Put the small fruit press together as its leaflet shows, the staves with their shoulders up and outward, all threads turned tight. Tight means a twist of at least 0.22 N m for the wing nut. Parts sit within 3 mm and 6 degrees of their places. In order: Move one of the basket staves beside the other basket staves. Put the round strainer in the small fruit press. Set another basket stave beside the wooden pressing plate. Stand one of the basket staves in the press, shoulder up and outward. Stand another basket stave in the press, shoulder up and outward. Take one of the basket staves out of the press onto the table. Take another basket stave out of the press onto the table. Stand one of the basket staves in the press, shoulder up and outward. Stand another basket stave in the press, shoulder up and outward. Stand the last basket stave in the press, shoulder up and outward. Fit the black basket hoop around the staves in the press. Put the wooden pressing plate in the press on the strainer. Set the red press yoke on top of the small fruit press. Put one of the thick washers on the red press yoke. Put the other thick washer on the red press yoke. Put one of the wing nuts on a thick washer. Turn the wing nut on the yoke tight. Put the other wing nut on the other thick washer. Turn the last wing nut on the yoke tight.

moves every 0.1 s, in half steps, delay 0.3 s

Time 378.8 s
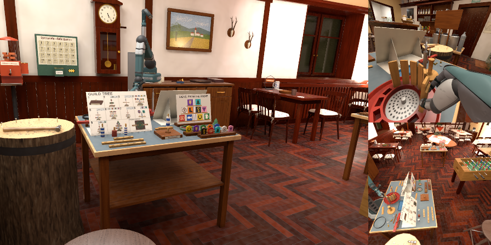C515 R401604828538582457426499433011t516528625i516565626m507545563e404476887

Rt500496500m500498507
Ri499501500m500498508
Rt499500500m500500506
Rt500501500m499501504
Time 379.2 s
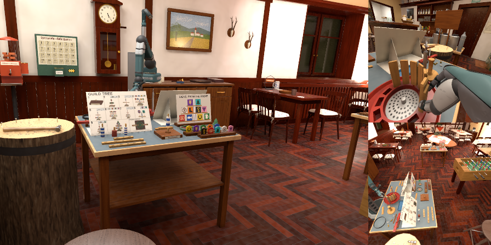C515 R401604828538582457426499433019t515523625i516570626m507544565e404476887

Rm500500502
Rm500500502
hold
hold
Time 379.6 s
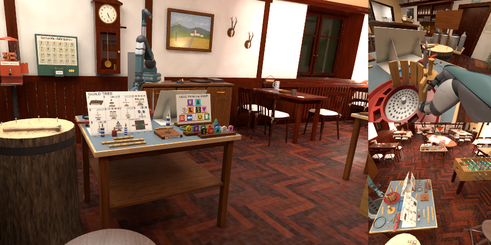C515 R401604828538582457426499433019t515523625i515571626m506544573e404476887

R492484511501500502500
R485462519500502504500
R486440518
R493428512501500502500
